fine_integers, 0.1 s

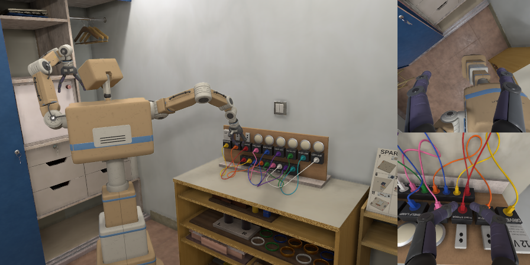R -19 -769 198, 22 -33 -92, 82 58 -1, 23, tips 0 -20 146, 0 20 147. L 333 197 588, 15 0 -99, 0 -100 0, 126, tips 0 75 146, 0 -74 147. Base. Camera -1755 34 741, 93 -29 -23, -31 -95 -5
-1881,-76913,19841,12747,24624,-2710,2261,0,-1962,14553,0,1958,14655,33289,19682,58812,31276,-23,2421,12610,0,7457,14601,0,-7407,14654,0,0,0

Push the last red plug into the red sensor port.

-3119,-74970,20878,13059,24674,-2586,2308,0,-1935,14545,0,1978,14665,33254,19720,58813,31267,-23,2410,12610,0,7458,14600,0,-7410,14652,22,14,1
